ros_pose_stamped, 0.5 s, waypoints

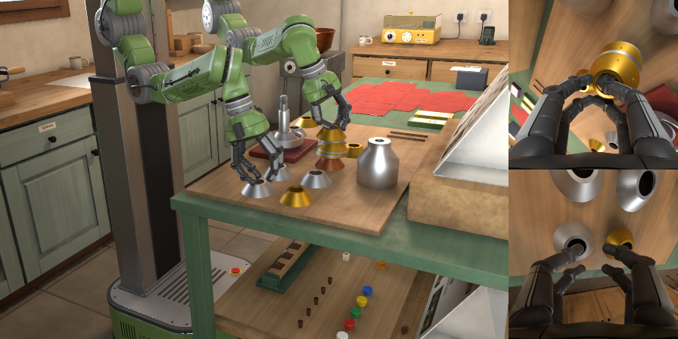R 494 -282 61, 30 5 -95, 94 16 31, 26, tips 18 -21 146, 18 21 147, -18 21 146, -18 -21 147. L 566 -14 109, 31 26 -91, -70 -59 -41, 0, tips 19 7 146, 18 -8 146, -18 -5 146, -18 6 145. Base. Camera 974 -1160 481, -46 80 -38, 87 49 -3
right_pose: {position: {x: 0.4936, y: -0.2821, z: 0.0612}, orientation: {x: 0.637, y: 0.755, z: 0.119, w: 0.101}}
right_gripper: {position: 0.0265}
right_thumb: {thumb_x: 0.0184, thumb_y: -0.0211, thumb_z: 0.1464}
right_index: {index_x: 0.0184, index_y: 0.0214, index_z: 0.1465}
right_middle: {middle_x: -0.0184, middle_y: 0.0208, middle_z: 0.1464}
right_ring: {ring_x: -0.0184, ring_y: -0.0207, ring_z: 0.1469}
left_pose: {position: {x: 0.5664, y: -0.0144, z: 0.1092}, orientation: {x: -0.886, y: 0.415, z: -0.087, w: 0.189}}
left_gripper: {position: 0.0000}
left_thumb: {thumb_x: 0.0185, thumb_y: 0.0071, thumb_z: 0.1464}
left_index: {index_x: 0.0184, index_y: -0.0077, index_z: 0.1460}
left_middle: {middle_x: -0.0184, middle_y: -0.0052, middle_z: 0.1456}
left_ring: {ring_x: -0.0184, ring_y: 0.0056, ring_z: 0.1453}
base: {forward: 0.0000, left: 0.0000, turn_left: 0.000}

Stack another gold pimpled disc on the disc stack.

right_pose: {position: {x: 0.4933, y: -0.2822, z: 0.0614}, orientation: {x: 0.637, y: 0.755, z: 0.119, w: 0.101}}
right_gripper: {position: 0.0266}
right_middle: {middle_x: -0.0184, middle_y: 0.0202, middle_z: 0.1464}
right_ring: {ring_x: -0.0184, ring_y: -0.0208, ring_z: 0.1468}
left_pose: {position: {x: 0.5639, y: -0.0183, z: 0.1088}, orientation: {x: -0.887, y: 0.410, z: -0.107, w: 0.181}}
left_thumb: {thumb_x: 0.0185, thumb_y: -0.0041, thumb_z: 0.1410}
left_index: {index_x: 0.0184, index_y: 0.0071, index_z: 0.1396}
left_middle: {middle_x: -0.0184, middle_y: 0.0084, middle_z: 0.1382}
left_ring: {ring_x: -0.0184, ring_y: -0.0081, ring_z: 0.1380}
